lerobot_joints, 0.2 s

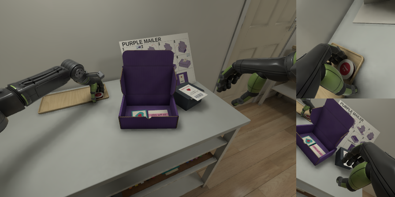R joints 89 53 -55 117 85 -74 29, 457 -126 235, 15 20 -97, 77 59 24, 36, tips 15 21 125, 21 72 126, 4 72 125, -13 72 122, -28 75 109. L joints 85 55 -84 69 74 -57 22, 628 411 20, -2 0 -100, -100 -8 2, 70, tips 15 -4 125, 21 -89 125, 4 -89 125, -13 -90 121, -27 -88 109. Torso joints 255. Base. Head 13 37. Camera 106 20 458, 77 18 -61, 22 -97 0
{"right_j1.pos": 89.4, "right_j2.pos": 52.9, "right_j3.pos": -54.8, "right_j4.pos": 116.6, "right_j5.pos": 85.1, "right_j6.pos": -73.9, "right_j7.pos": 28.8, "right_grip.pos": 38, "right_thumb_x.pos": 14.8, "right_thumb_y.pos": 20.7, "right_thumb_z.pos": 124.6, "right_index_x.pos": 21.2, "right_index_y.pos": 71.8, "right_index_z.pos": 125.8, "right_middle_x.pos": 3.9, "right_middle_y.pos": 72.1, "right_middle_z.pos": 125.0, "right_ring_x.pos": -12.7, "right_ring_y.pos": 72.4, "right_ring_z.pos": 121.6, "right_little_x.pos": -27.7, "right_little_y.pos": 74.9, "right_little_z.pos": 108.9, "left_j1.pos": 84.8, "left_j2.pos": 55.2, "left_j3.pos": -84.1, "left_j4.pos": 69.3, "left_j5.pos": 73.8, "left_j6.pos": -56.7, "left_j7.pos": 22.1, "left_grip.pos": 73, "left_thumb_x.pos": 15.0, "left_thumb_y.pos": -4.0, "left_thumb_z.pos": 124.9, "left_index_x.pos": 21.2, "left_index_y.pos": -89.0, "left_index_z.pos": 125.4, "left_middle_x.pos": 3.7, "left_middle_y.pos": -89.1, "left_middle_z.pos": 125.5, "left_ring_x.pos": -12.7, "left_ring_y.pos": -89.8, "left_ring_z.pos": 121.5, "left_little_x.pos": -26.5, "left_little_y.pos": -88.1, "left_little_z.pos": 109.4, "t1.pos": 255.2, "forward.pos": 0.0, "left.pos": 0.0, "turn_left.pos": 0.0, "pan.pos": 12.9, "tilt.pos": 37.4}

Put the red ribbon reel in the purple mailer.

{"right_j1.pos": 89.4, "right_j2.pos": 52.9, "right_j3.pos": -54.7, "right_j4.pos": 116.6, "right_j5.pos": 85.1, "right_j6.pos": -73.9, "right_j7.pos": 28.8, "right_grip.pos": 38, "right_thumb_x.pos": 14.7, "right_thumb_y.pos": 20.8, "right_thumb_z.pos": 124.7, "right_index_x.pos": 21.2, "right_index_y.pos": 71.8, "right_index_z.pos": 125.8, "right_middle_x.pos": 3.9, "right_middle_y.pos": 72.2, "right_middle_z.pos": 125.0, "right_ring_x.pos": -12.8, "right_ring_y.pos": 72.4, "right_ring_z.pos": 121.6, "right_little_x.pos": -27.7, "right_little_y.pos": 74.5, "right_little_z.pos": 108.7, "left_j1.pos": 84.8, "left_j2.pos": 55.1, "left_j3.pos": -84.1, "left_j4.pos": 69.1, "left_j5.pos": 73.9, "left_j6.pos": -56.8, "left_j7.pos": 22.0, "left_grip.pos": 73, "left_thumb_x.pos": 15.1, "left_thumb_y.pos": -3.8, "left_thumb_z.pos": 124.8, "left_index_x.pos": 21.1, "left_index_y.pos": -88.4, "left_index_z.pos": 125.4, "left_middle_x.pos": 3.7, "left_middle_y.pos": -89.4, "left_middle_z.pos": 125.8, "left_ring_x.pos": -12.8, "left_ring_y.pos": -89.7, "left_ring_z.pos": 121.5, "left_little_x.pos": -27.5, "left_little_y.pos": -91.4, "left_little_z.pos": 108.1, "t1.pos": 255.2, "forward.pos": 0.0, "left.pos": 0.0, "turn_left.pos": 0.0, "pan.pos": 13.0, "tilt.pos": 37.5}
